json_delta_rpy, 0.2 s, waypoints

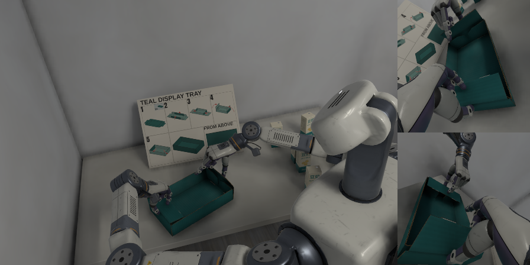R 637 -42 92, 15 41 -90, 31 84 44, 68, tips 15 -10 123, 15 102 125, 7 44 74, -10 40 66, -21 39 60. L 640 175 68, 2 -3 -100, -27 96 -4, 21, tips 14 -21 124, 16 -70 124, 6 -44 65, -10 -42 59, -21 -41 53. Base. Camera -223 536 987, 70 -45 -56, -60 -80 -11

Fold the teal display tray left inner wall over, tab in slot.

{"right": {"position": {"x": -2.4, "y": -16.1, "z": 1.8}, "rotation": {"roll": 0.3, "pitch": 0.2, "yaw": 0.0}, "grip": 0.57, "thumb": {"thumb_x": -0.1, "thumb_y": 3.9, "thumb_z": 1.4}, "index": {"index_x": 0.0, "index_y": -21.8, "index_z": 0.7}, "middle": {"middle_x": -0.9, "middle_y": -0.5, "middle_z": -0.6}, "ring": {"ring_x": 0.0, "ring_y": 0.0, "ring_z": 0.1}, "little": {"little_x": 0.5, "little_y": -0.1, "little_z": -1.7}}, "left": {"position": {"x": -0.5, "y": 4.4, "z": -23.3}, "rotation": {"roll": 1.4, "pitch": 1.2, "yaw": 0.0}, "grip": 0.06, "thumb": {"thumb_x": 1.7, "thumb_y": -7.4, "thumb_z": -1.1}, "index": {"index_x": -0.4, "index_y": 1.8, "index_z": 1.1}, "middle": {"middle_x": 0.0, "middle_y": 0.1, "middle_z": 0.4}, "ring": {"ring_x": -0.1, "ring_y": -0.2, "ring_z": -0.4}, "little": {"little_x": 0.3, "little_y": -0.1, "little_z": -0.1}}, "base": {"forward": -0.6, "left": 0.4, "turn_left": 0.0}}
